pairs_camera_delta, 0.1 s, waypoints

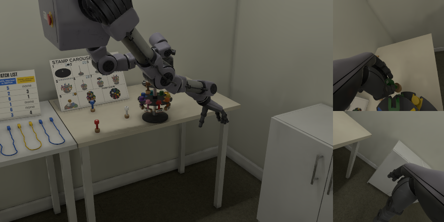R 211 55 1648, -1 91 41, 87 -19 45, 96, tips 15 -12 123, 26 105 124, 5 106 125, -16 106 122, -40 102 103. L 7 -200 1870, -1 91 41, -36 38 -85, 17, tips 15 -31 124, 22 -61 125, 5 -65 125, -12 -42 58, -28 -39 53. Base. Camera 1608, 1 -91 -41

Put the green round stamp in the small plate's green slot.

R: position x=+1 y=+0 z=+0 | L: position x=-24 y=+15 z=-22 rotation rx=+0.2 ry=-0.5 rz=-0.5 grip=-15 thumb thumb_x=+2 thumb_y=-5 thumb_z=-1 index index_x=+0 index_y=+1 index_z=+0 middle middle_x=+0 middle_y=+3 middle_z=-1 ring ring_x=+0 ring_y=+1 ring_z=+0 little little_x=+0 little_y=+1 little_z=+0 | base forward=+0 left=+0 turn_left=+0.0
